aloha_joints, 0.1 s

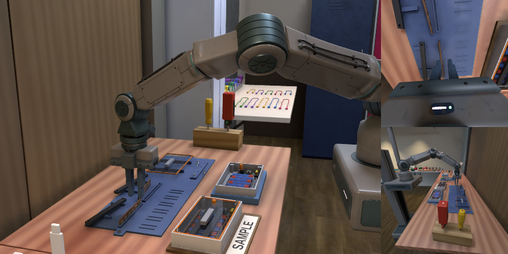R joints -37 68 -51 76 54 61 72, 671 102 62, 0 -1 -100, -100 6 0, 16. Torso joints 591. Base. Camera 326 1020 470, 21 -95 -24, -98 -21 0
[-0.645, 1.188, -0.882, 1.335, 0.951, 1.060, 1.252, 0.14, 0.591, 0.000, 0.000, 0.000]

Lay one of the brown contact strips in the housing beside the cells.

[-0.637, 1.220, -0.873, 1.267, 0.952, 1.072, 1.295, 0.14, 0.591, 0.000, 0.000, 0.000]
